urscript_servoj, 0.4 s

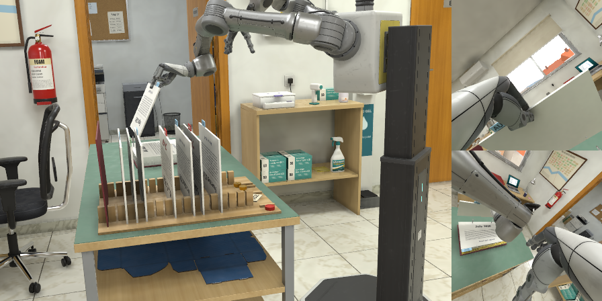R joints 102 32 -61 96 -111 99 -98, 558 76 1283, 0 0 -100, 100 0 0, 104, tips 9 -10 133, 25 112 135, 7 113 135, -11 113 131. L joints 96 42 -105 75 -147 93 -65, 815 322 1150, 41 54 -73, -45 -58 -68, 0, tips 18 -44 134, 18 -58 136, 7 -49 68, -11 -47 60. Torso joints 830. Base. Camera -583 1764 1333, 57 -79 -23, -81 -58 -3
servoj([1.7740, 0.5523, -1.0692, 1.6800, -1.9343, 1.7335, -1.7125]) # right
rq_move(0) # right
set_thumb([0.009, -0.010, 0.133]) # right
set_index([0.025, 0.112, 0.135]) # right
set_middle([0.007, 0.113, 0.135]) # right
set_ring([-0.011, 0.113, 0.131]) # right
servoj([1.6779, 0.7250, -1.8357, 1.3052, -2.5629, 1.6247, -1.1431]) # left
rq_move(255) # left
set_thumb([0.018, -0.044, 0.134]) # left
set_index([0.018, -0.058, 0.136]) # left
set_middle([0.007, -0.049, 0.068]) # left
set_ring([-0.011, -0.047, 0.060]) # left
set_torso([0.830])
set_base([0.000, 0.000, 0.0000])

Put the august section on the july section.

servoj([1.7740, 0.5530, -1.0683, 1.6815, -1.9337, 1.7335, -1.7115]) # right
servoj([1.6818, 0.6229, -1.9592, 1.2161, -2.5665, 1.6149, -1.0535]) # left
rq_move(254) # left
set_thumb([0.022, -0.077, 0.117]) # left
set_index([0.026, -0.022, 0.115]) # left
set_base([0.000, 0.000, -0.0001])
